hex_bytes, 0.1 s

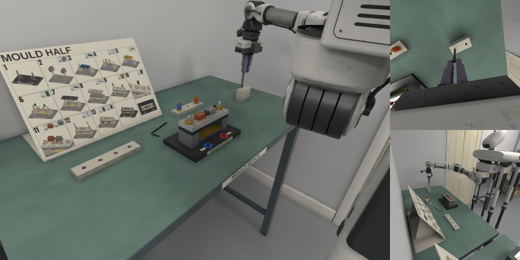R 225 276 990, -1 100 0, 83 1 56, 8. Base. Camera 418, 2 51 86, 100 -4 0

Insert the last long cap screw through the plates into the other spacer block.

7D67AA6FC800800800FFF800800800
